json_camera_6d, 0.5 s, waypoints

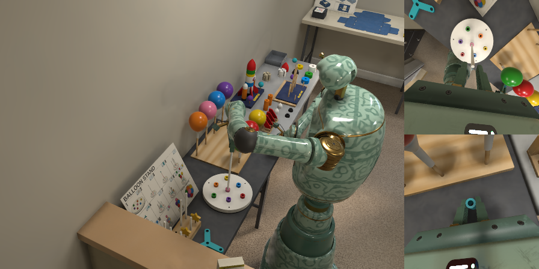R 372 72 2291, -60 40 69, 46 -54 71, 19. L 135 59 1824, -3 78 63, -5 -63 78, 22. Base. Camera 1497, 4 -78 -62
{"right": {"position": [0.372, 0.072, 2.291], "rotation": [-0.656, -0.741, -0.145, 0.455, -0.541, 0.707], "gripper": 0.019}, "left": {"position": [0.135, 0.059, 1.824], "rotation": [-0.998, 0.005, -0.057, -0.047, -0.628, 0.777], "gripper": 0.022}, "base": [0.000, 0.000, 0.000]}

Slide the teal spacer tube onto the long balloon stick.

{"right": {"position": [0.364, 0.054, 2.257], "rotation": [-0.658, -0.740, -0.139, 0.456, -0.538, 0.709], "gripper": 0.000}, "left": {"position": [0.065, 0.109, 1.774], "rotation": [-0.983, 0.088, -0.159, -0.179, -0.623, 0.761], "gripper": 0.025}, "base": [0.000, 0.000, 0.000]}
